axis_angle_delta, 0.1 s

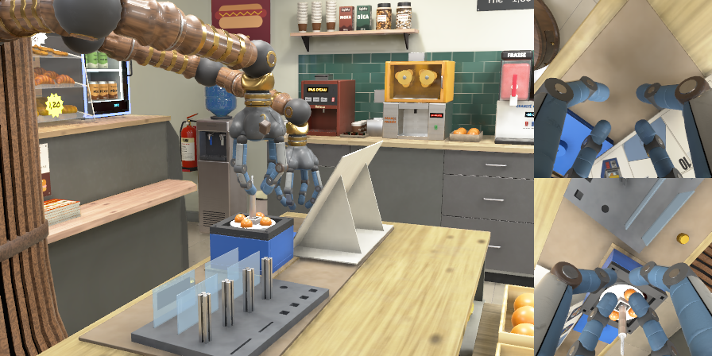R 680 -169 236, 0 0 -100, -88 47 0, 29, tips 0 -24 179, 24 0 178, 0 24 179, -24 0 179. L 721 331 87, 0 0 -100, 27 96 -1, 54, tips 0 36 179, 37 0 179, 0 -37 179, -36 0 179. Base. Camera 890 -1460 493, -14 97 -18, 99 14 -1

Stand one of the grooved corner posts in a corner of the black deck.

right position: 1.5 -5.6 -2.4; rotation: -0.05 -0.05 1.00 3.0; gripper: 2.9; thumb: 0.0 0.0 0.0; index: 0.0 0.0 0.0; middle: 0.1 0.0 0.0; ring: 0.0 0.0 0.0
left position: 0.0 0.0 0.0; gripper: 5.4; thumb: 0.0 0.1 0.0; index: 0.1 0.0 -0.1; middle: 0.0 0.0 0.0; ring: 0.0 0.0 0.0
base: 0.0 0.0 0.0
